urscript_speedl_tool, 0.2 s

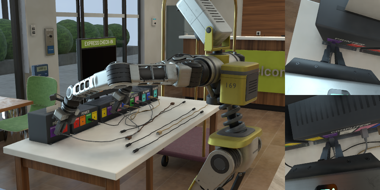R -155 469 1921, -44 87 24, 49 0 87, 15. L -370 469 1537, -43 87 25, 49 0 87, 15. Base. Camera 523, 0 20 98, 100 0 0

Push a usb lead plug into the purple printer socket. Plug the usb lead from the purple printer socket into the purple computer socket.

speedl(in_tool([0.022, -0.002, 0.017, 0.02, 0.03, 0.01]), a=5) # right
rq_move(255) # right
speedl(in_tool([0.024, 0.000, 0.016, 0.01, 0.03, 0.01]), a=5) # left
rq_move(255) # left
set_base([0.000, 0.000, 0.00])
